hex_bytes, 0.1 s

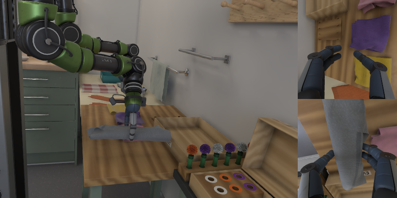R -31 365 804, 0 100 0, -17 0 99, 62, tips 0 -39 145, 12 40 147, -12 40 147. L -43 333 1221, 48 83 -27, -87 44 -21, 29, tips 0 24 145, 12 -23 147, -12 -22 147. Camera 455, 3 28 96, 99 -10 0

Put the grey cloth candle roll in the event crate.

7BB80B7C37FE8037449F5800800800800800800800800800800800800800800800C3F800800800800800800800800800
